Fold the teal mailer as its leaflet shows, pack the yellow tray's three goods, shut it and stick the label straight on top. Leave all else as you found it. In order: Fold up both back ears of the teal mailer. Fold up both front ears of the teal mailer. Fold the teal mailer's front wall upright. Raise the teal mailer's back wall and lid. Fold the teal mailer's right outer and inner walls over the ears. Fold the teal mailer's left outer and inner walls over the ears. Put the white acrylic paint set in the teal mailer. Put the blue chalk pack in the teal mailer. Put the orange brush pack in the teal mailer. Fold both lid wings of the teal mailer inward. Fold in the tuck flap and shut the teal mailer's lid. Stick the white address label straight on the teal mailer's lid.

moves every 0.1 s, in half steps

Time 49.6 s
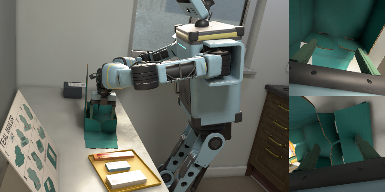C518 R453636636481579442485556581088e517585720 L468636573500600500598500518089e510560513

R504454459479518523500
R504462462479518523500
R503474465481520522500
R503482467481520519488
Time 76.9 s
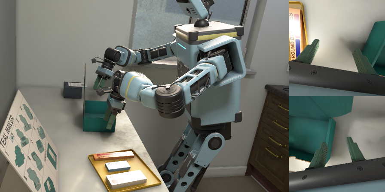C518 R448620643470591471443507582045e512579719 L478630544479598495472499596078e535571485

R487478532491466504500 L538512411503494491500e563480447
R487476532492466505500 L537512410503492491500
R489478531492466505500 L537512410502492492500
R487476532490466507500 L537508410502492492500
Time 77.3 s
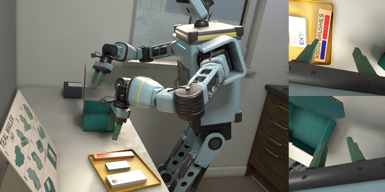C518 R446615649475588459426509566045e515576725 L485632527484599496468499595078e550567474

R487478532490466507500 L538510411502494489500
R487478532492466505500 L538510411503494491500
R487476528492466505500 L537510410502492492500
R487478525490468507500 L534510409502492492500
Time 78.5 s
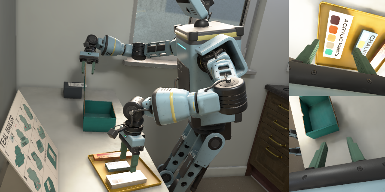C518 R431603660509573432401502490045e502570710 L505635478500600500455500589078e576554464

R481498496496480505500
hold
hold
hold
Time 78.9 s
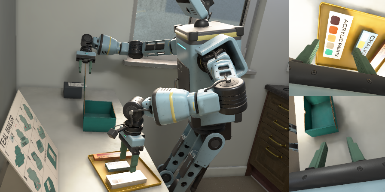C518 R428602659513572432402500481045e498567704 L505635477500600500455500589078e576554464

hold
hold
L502502499
R502504499
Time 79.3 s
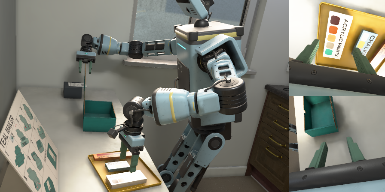C518 R428602660513572432402500481045e498567704 L505635478500600500455500589078e576554464

hold
L500502500
hold
hold
L502546499499500498497
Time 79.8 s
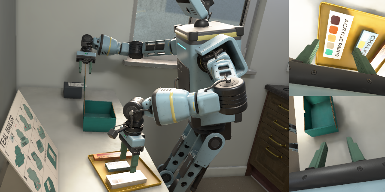C518 R428603659513572432402500481045e498567704 L505636477500600500455500589078e576554464

R500500500 L503586498499498498496
L502578499500498500500e480522506
L501546497
L500520500
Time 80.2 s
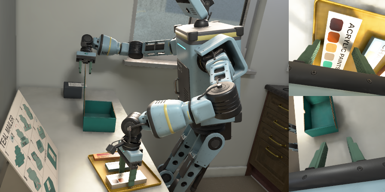C518 R428603659513572432402500481045e498567704 L506650477500600500454500589074e572559465

hold
L500500500
L500500500500500500497
hold
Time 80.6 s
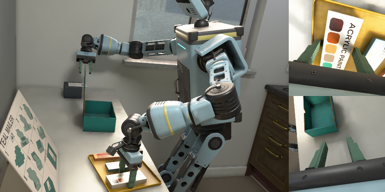C518 R428603660513572432402500481045e498567704 L506651477500600500454500589071e572559465

L500500500500500500497
hold
L500500500500500500497
hold
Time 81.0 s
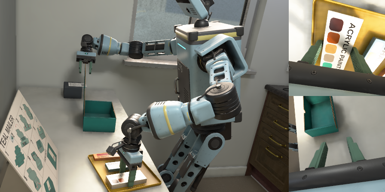C518 R428603660513572432402500481045e498567704 L506651477500600500454500589065e572559465

L500500500500500500497
hold
L500500500500500500497
hold
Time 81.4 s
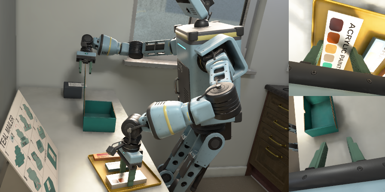C518 R428603659513572432402500481045e498567704 L506651477500600500454500589060e572559465

L500500500500500500497
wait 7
L500498500
L500486500
L500470500
L500446500
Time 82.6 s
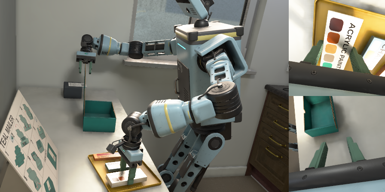C518 R428603659513572432402500481045e498567704 L506649477500600500454500589060e573558465

L502430499
L500450500
hold
hold
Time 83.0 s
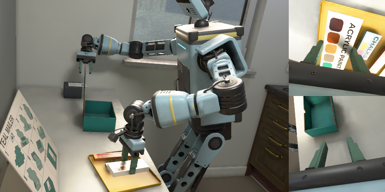C518 R429603660513572432402500481045e498567704 L506639477500600500454500589060e576554464

hold
L486492538500516500500
L474486574500532500500
L469486589500538500500
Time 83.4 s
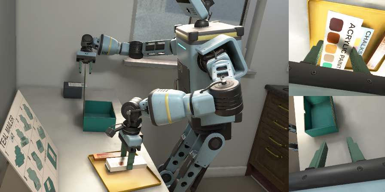C518 R429603659513572432402500481045e498567704 L504638483500600500462500592060e572556465

L468486587500538500500
L468486587500538500500
L470486586500536500500e445518519
L470486586500536500500
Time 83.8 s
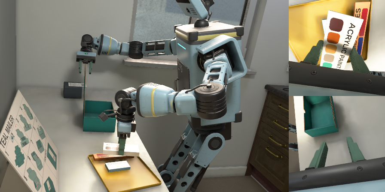C518 R428603659513572432402500481045e498567704 L497635502500600500490500599060e561561468

L470486586500538500500
L470488586500538500500
L469486584500536500500
L470486586500536500500
